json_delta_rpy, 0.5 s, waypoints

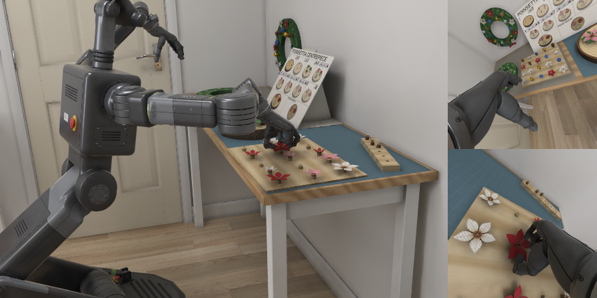R 520 -313 22, 0 0 -100, 85 -52 0, 23, tips 17 20 106, 16 74 108, 6 44 68, -10 41 60, -22 41 54. L 477 394 264, 0 0 -100, -100 0 0, 96, tips 15 12 123, 21 -106 124, 4 -106 125, -13 -107 122, -28 -104 102. Base. Camera -377 -1479 501, 48 82 -30, 85 -52 -5

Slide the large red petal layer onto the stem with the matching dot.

{"right": {"position": {"x": 0.0, "y": -0.2, "z": 22.0}, "grip": 0.09, "thumb": {"thumb_x": -0.4, "thumb_y": 2.5, "thumb_z": -0.9}, "index": {"index_x": 0.2, "index_y": -3.2, "index_z": -0.9}, "middle": {"middle_x": 0.0, "middle_y": 0.0, "middle_z": -0.2}, "ring": {"ring_x": 0.0, "ring_y": 0.1, "ring_z": -0.1}, "little": {"little_x": 0.2, "little_y": 0.0, "little_z": 0.6}}, "left": {"position": {"x": -0.2, "y": 0.0, "z": 0.1}}, "base": {"forward": 0.1, "left": 0.0, "turn_left": 0.0}}
